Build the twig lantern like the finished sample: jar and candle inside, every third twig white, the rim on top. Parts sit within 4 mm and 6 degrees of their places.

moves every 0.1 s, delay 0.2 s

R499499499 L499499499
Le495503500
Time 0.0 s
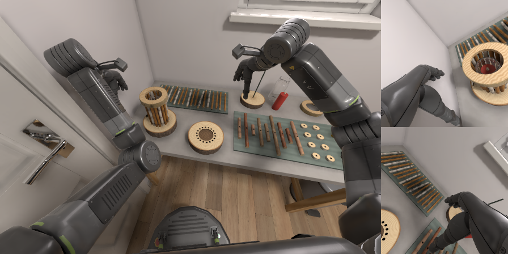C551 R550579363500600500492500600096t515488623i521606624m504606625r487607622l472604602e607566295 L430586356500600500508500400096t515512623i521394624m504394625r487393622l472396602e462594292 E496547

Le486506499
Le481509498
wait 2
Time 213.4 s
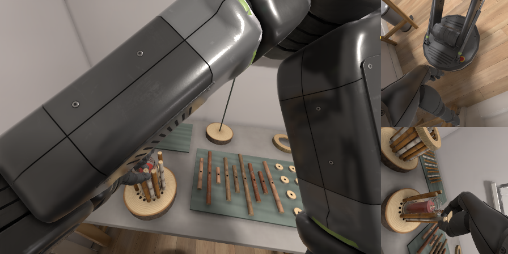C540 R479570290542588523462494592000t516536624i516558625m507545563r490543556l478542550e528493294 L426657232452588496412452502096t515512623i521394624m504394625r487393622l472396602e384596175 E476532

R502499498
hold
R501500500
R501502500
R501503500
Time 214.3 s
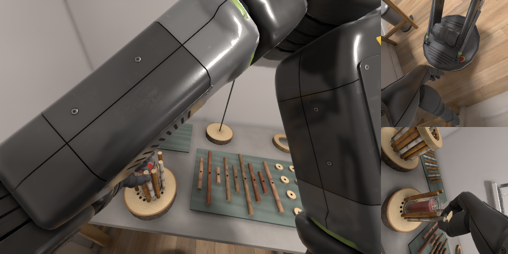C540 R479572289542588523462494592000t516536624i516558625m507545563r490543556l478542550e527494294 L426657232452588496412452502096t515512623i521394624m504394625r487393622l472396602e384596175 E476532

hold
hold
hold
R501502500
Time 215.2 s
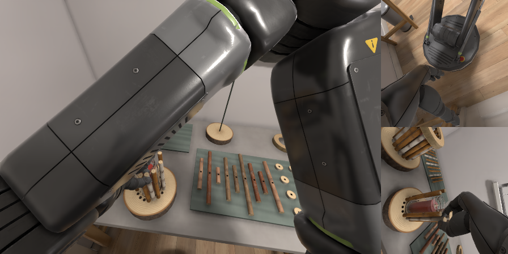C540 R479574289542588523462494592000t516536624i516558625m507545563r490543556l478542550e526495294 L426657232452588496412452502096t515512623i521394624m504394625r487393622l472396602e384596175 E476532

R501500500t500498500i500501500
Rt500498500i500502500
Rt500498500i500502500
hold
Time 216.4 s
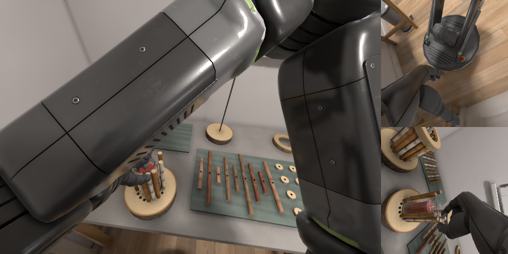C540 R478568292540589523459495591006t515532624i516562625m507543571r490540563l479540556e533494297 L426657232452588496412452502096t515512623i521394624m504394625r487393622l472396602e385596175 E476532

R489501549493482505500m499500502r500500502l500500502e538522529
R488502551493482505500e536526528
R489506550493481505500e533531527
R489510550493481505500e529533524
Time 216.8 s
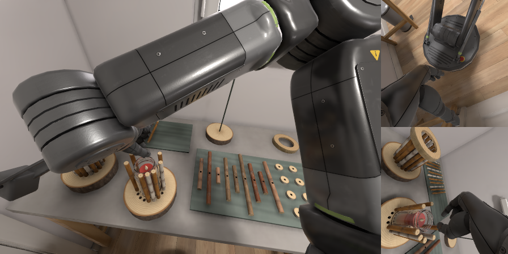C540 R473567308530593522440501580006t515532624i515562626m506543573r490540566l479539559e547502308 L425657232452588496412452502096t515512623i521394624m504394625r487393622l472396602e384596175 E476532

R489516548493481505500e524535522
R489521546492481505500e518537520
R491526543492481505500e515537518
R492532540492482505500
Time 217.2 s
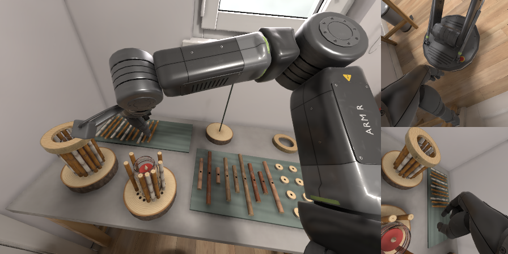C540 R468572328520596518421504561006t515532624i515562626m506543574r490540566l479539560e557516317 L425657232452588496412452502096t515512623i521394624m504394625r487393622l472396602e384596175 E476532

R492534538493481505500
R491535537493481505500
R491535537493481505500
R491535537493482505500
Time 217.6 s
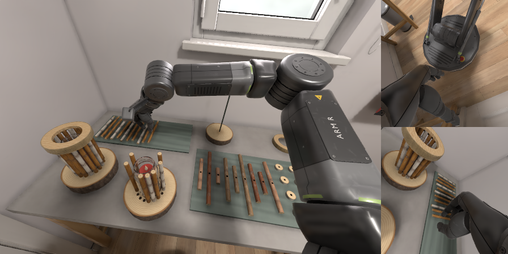C540 R464585344510599511408505538006t515532624i515562626m506543574r490540566l479539560e559532323 L425658232452588496412452502096t515512623i521394624m504394625r487393622l472396602e384596175 E476532

R492536534493482505500
R493537530494483505500
R496534520496489503500
R499529510e490519501
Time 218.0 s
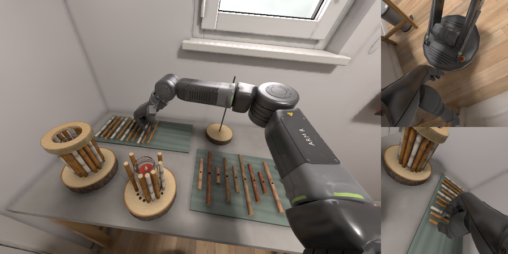C540 R460600358502600502401502514006t515532624i515562626m506543574r490540566l479539560e553550326 L425657232452588496412452502096t515512623i521394624m504394625r487393622l472396602e384596175 E476532

R500516502
R501506500
hold
hold
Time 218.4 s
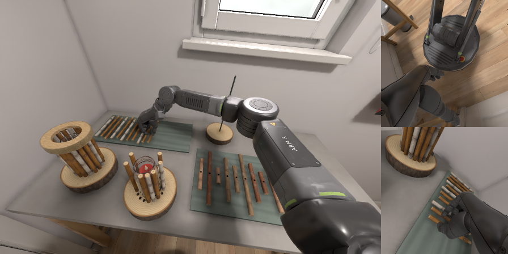C540 R459610362501600499400501508006t515532624i515562626m506543574r490540566l479539560e551554326 L426657232452588496412452502096t515512623i521394624m504394625r487393622l472396602e384595174 E476532

R501506497
R501512495
R502514494
R503509497
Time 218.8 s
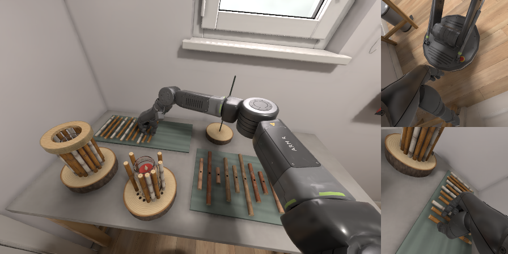C540 R459611362501600500400501508006t515532624i515562626m506543574r490540566l479539560e551555326 L425657232452588496412452502096t515512623i521394624m504394625r487393622l472396602e384596175 E476532

R503504498
hold
hold
Rt500502500i501497500
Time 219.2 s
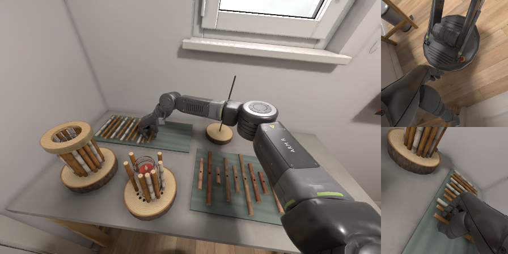C540 R459615360501600500400501508006t515532624i515562626m506543574r490540566l479539560e552557326 L425657232452588496412452502096t515512623i521394624m504394625r487393622l472396602e384596175 E476532

Rt500505500i501495500
R501500500i501494500
Rt500504500i500494500
Rt500501500i500498500
Rt500503499i500496498m500500499r500500498l500500499
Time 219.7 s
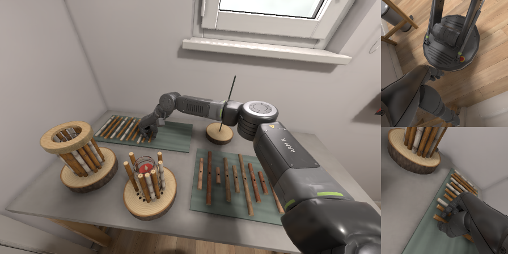C540 R459615360501600500400501508000t515535625i516558626m506543574r490540566l479539560e552557326 L425657232452588496412452502096t515512623i521394624m504394625r487393622l472396602e384596175 E476532

R501500498m500500497r500500497l500500498
R500500490l500500497
R499499482m500500497r500500497
R499499476
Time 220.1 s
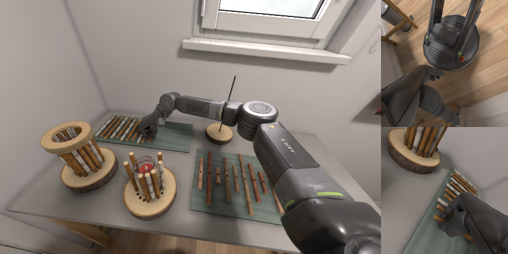C540 R459615360501600500400501508000t515535625i516557625m506543573r490540565l479539559e552557326 L425657232452588496412452502096t515512623i521394624m504394625r487393622l472396602e384596175 E476532

R500499477e507493500
R500499483e504494500
R500499490i500499500m500500499l500501499e502497500
Rt500501500l500501500e501499500
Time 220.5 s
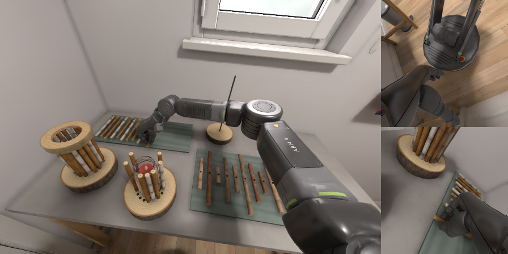C540 R459615351501600500400501508000t515535624i516557625m506544570r490540562l479539557e555555326 L425657232452588496412452502096t515512623i521394624m504394625r487393622l472396602e384596175 E476532

Rt500499500i500501500m500500501l500500501
Rt500498500i500501500m500500501l500499501
Rt500498500i500502500
Rt500497500i499503500
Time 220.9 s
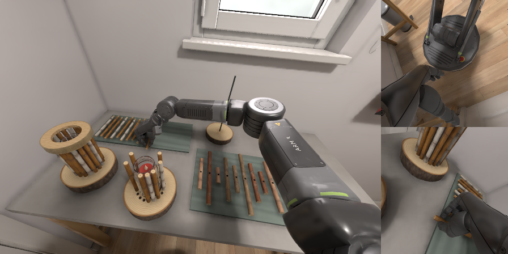C540 R459615350501600500400501508001t514534625i516557625m506544570r490540562l478540556e555554326 L425657232452588496412452502096t515512623i521394624m504394625r487393622l472396602e384596175 E476532

hold
Ri500503500r500500501
Rt501500500m500500502r500500502l501500501
Ri500502500l501500502
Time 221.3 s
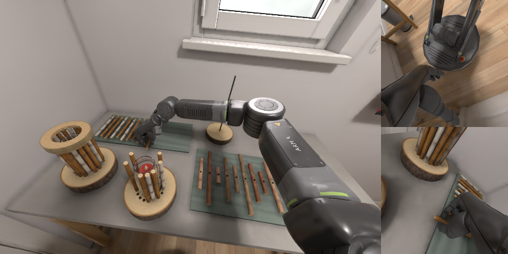C540 R459615350501600500400501508006t514531625i516559625m506544571r490540562l478539557e555554326 L425657232452588496412452502096t515512623i521394624m504394625r487393622l472396602e384595175 E476532

R501499499m500500502r500500502
R500498494i499501500r500500502
R500499489m500500501r500500502l500500501
R500500491
R501503496i500501500
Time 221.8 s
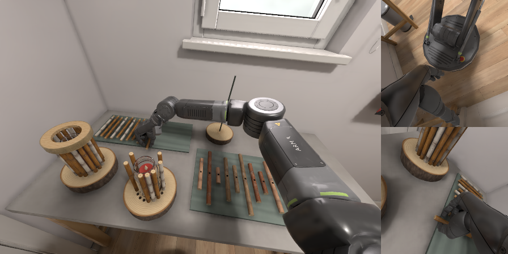C540 R458615348501600500400501508006t515531625i516561625m506544573r490540565l479539559e556554326 L425657232452588496412452502096t515512623i521394624m504394625r487393622l472396602e384595175 E476532

R501503499
R501502500
hold
hold
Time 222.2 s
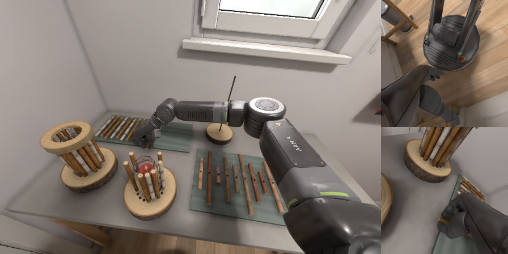C540 R458616347501600500400501508007t515531625i516562625m506544574r490540566l479539560e556554326 L425657232452588496412452502096t515512623i521394624m504394625r487393622l472396602e384596175 E476532

R501499499
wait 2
Rt500506500i500496501
hold
Ri500495500
Ri501495499
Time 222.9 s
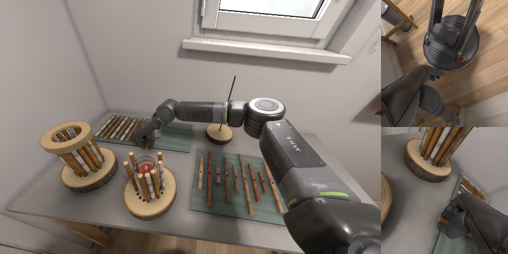C540 R458617347501600500400501508004t515534625i515561626m506544574r490540566l479539560e556554326 L425657232452588496412452502096t515512623i521394624m504394625r487393622l472396602e384596175 E476532

Rt500502499m500500499r500500499l500500499
hold
R501497500500499500500i500497499m500500498r500500498l500501498
R501494500501499500500
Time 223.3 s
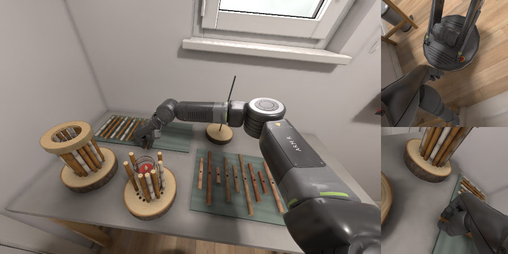C540 R458617347501600500400501508002t515535625i516559626m506544574r490540565l478539559e556554326 L425657232452588496412452502096t515512623i521394624m504394625r487393622l472396602e384596175 E476532

R502490501502499500500
R504485503504498500500
R505481504505498500500
R504479505505497500500
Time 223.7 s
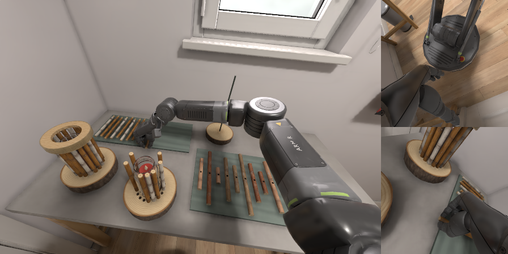C540 R459615347501600501400501507002t515535625i516558626m506544572r490540564l478540558e556554326 L425657232452588496412452502096t515512623i521394624m504394625r487393622l472396602e384596175 E476532

R504480505505498500500e503487499
R504481506506498500500
R504482507507498500500
R504483507507498500500
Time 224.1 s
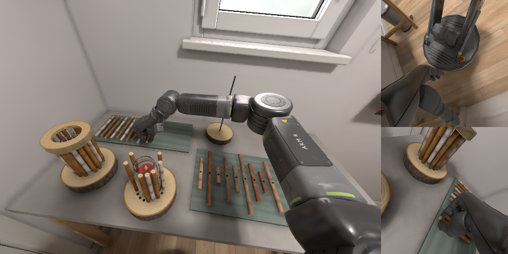C540 R460607350501600509400500503002t515535625i516558626m506544572r490540564l478540558e558548326 L425657232452588496412452502096t515512623i521394624m504394625r487393622l472396602e384596175 E476532

R504483508507498500500
R503484507508498500500
R503485508508498500500
R503486508509498500500
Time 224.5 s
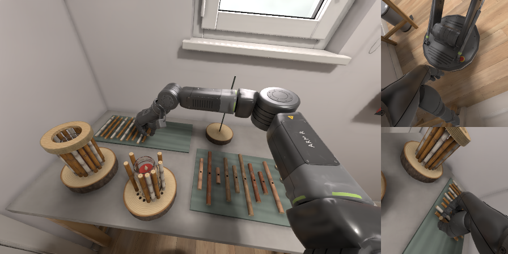C540 R461600354500598518400500500002t515535625i516558626m506544572r490540564l478540558e560545326 L425657232452588496412452502096t515512623i521394624m504394625r487393622l472396602e384596175 E476532

R503487508509498500500
R503488507510498500500
R503488508511499500500
R503489508511499501500e504490498
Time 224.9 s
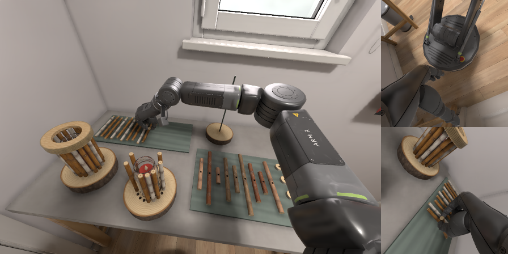C540 R462596357500596529400500498002t515535625i516558626m506544572r490540564l478540558e561543325 L425657232452588496412452502096t515512623i521394624m504394625r487393622l472396602e384596175 E476532

R502490507511499501500
R502491506511499501500
R502492506512499500500
R502493506513498500500
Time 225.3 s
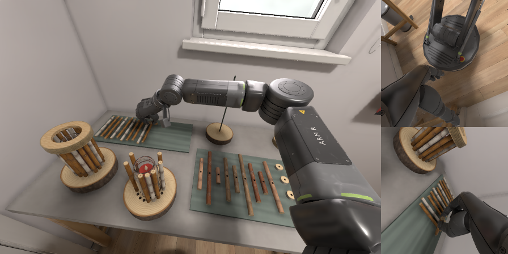C540 R463591361498589545400500496002t515534625i516558626m506544572r490540564l478540558e563539324 L425657232452588496412452502096t515512623i521394624m504394625r487393622l472396602e384596175 E476532

R502493506513498501500
R502494505513499501500
R502495505514500501500
R501496505515499501500
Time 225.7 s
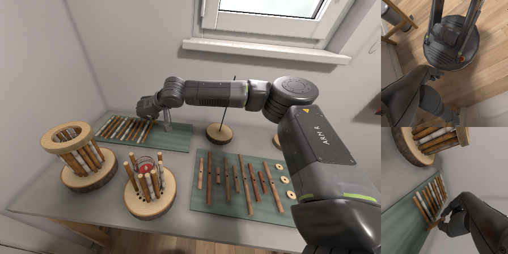C540 R463588365496580559400500494002t515534625i516558626m506544572r490540564l478540558e565538324 L425657232452588496412452502096t515512623i521394624m504394625r487393622l472396602e384596175 E476532

R501498503512499501500
R501498501
hold
hold
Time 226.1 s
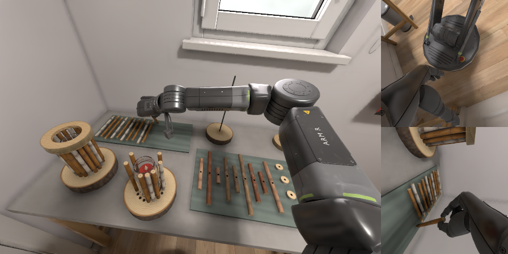C540 R463587367495569573400500493002t515534625i516558626m506544572r490540564l478540558e566540324 L425657232452588496412452502096t515512623i521394624m504394625r487393622l472396602e384596175 E476532

hold
hold
hold
hold
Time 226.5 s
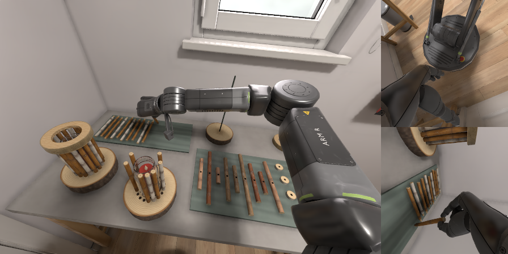C540 R463587367495568573400500493002t515534625i516558626m506544572r490540564l478540558e566540324 L425657232452588496412452502096t515512623i521394624m504394625r487393622l472396602e384596175 E476532

R501498498
hold
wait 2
Rt502506499i501496499
R501497500499500500500t502510497i501492497m500500498r500501498l501500499
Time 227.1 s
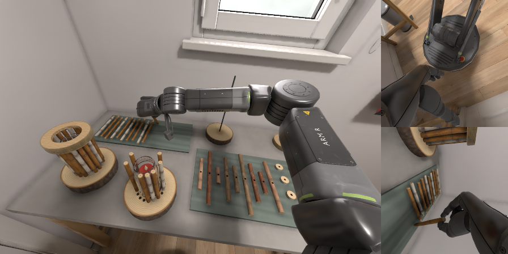C540 R463586367495568573400500493002t515534625i516558626m506544572r490540564l478540558e566540324 L425657232452588496412452502096t515512623i521394624m504394625r487393622l472396602e384596175 E476532

R501489498495500500500t502513496i502489496m500500497r500500497l501501498
R500480495491501500500i502488496m500500497e497483497
R498474489489501500500t501512496m500500497r500500497l500500498e496479496
R497474481488500500500m500500497r500500497l500500498e496481496
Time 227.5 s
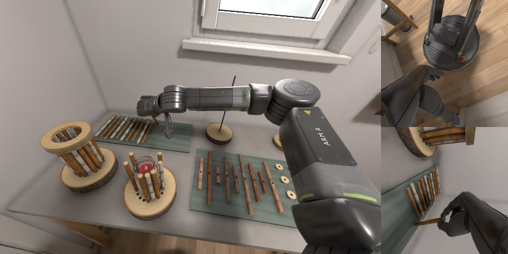C540 R463584366495572570400500493000t516536624i516558626m506544570r490540562l479540556e566537323 L425657232452588496412452502096t515512623i521394624m504394625r487393622l472396602e384596175 E476532

R496478472488500500500m500500497l500500498e498484496
R496482466488501500500m500500497r500501497l500501498
R495485462488501500500
R495486461487501500500m500500497l500501498
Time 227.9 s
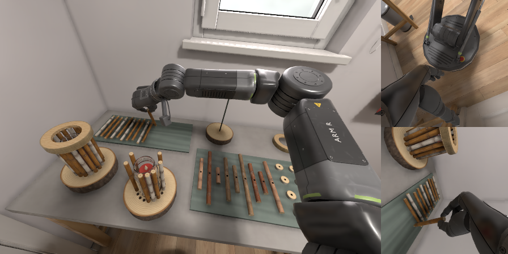C540 R462576358496582557400499494000t516536624i516558626m506544567r490540559l479540554e564530322 L425657232452588496412452502096t515512623i521394624m504394625r487393622l472396602e384596175 E476532

R495486461487501501500
R496487462488500501500m500501498r499501499l500501498
R496488462488500500500e496490497
R496489462488500500500
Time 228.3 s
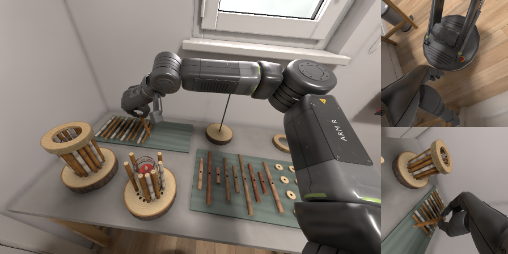C540 R459571342496591542400498496000t516536624i516558626m506544564r490541557l478542552e563528321 L425657232452588496412452502096t515512623i521394624m504394625r487393622l472396602e384596175 E476532

R496490462487501500500
R496491462488501500500
R496494460490501500500
R496496457493501500500e492489496
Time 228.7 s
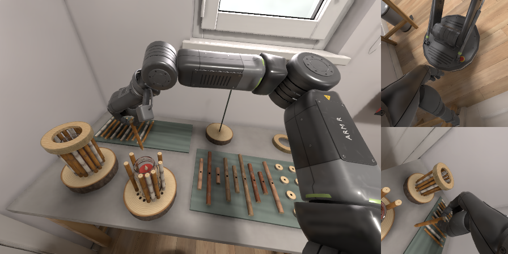C540 R458567326496596526400497497000t516536624i516558626m506545563r490542556l478542551e561524321 L425657232452588496412452502096t515512623i521394624m504394625r487393622l472396602e384596175 E476532

R496498454e491484494
R497500452499502500500
R502502452
R509505454
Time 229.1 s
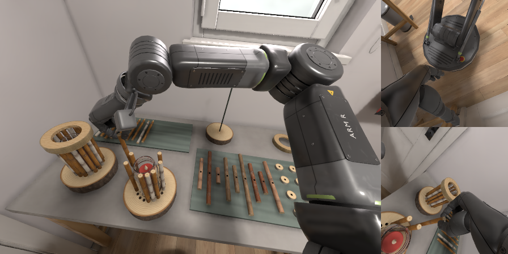C540 R456566308497598519400497498000t516536624i516558626m506545563r490542556l478542551e557519318 L425657232452588496412452502096t515512623i521394624m504394625r487393622l472396602e384596175 E476532

R516505466500502500500
R519506478
R513504490e508496498
R506501496499500500500
